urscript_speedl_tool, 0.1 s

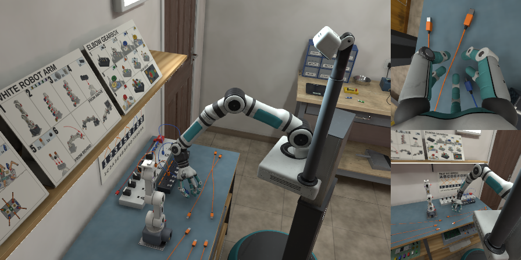R 41 1239 1343, 31 83 -46, -46 56 69, 46, tips 0 -31 147, 30 -10 147, 18 25 147, -18 25 147, -29 -10 147. Base. Camera 1289, 3 53 85, 100 -5 0

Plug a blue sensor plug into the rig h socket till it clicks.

speedl(in_tool([-0.015, 0.085, -0.033, -0.31, 0.08, 0.09]), a=5)
rq_move(181)
set_thumb([0.000, 0.000, 0.000])
set_index([0.000, 0.000, 0.000])
set_middle([0.000, 0.000, 0.000])
set_ring([0.000, 0.000, 0.000])
set_little([0.000, 0.000, 0.000])
set_base([0.000, 0.000, 0.00])
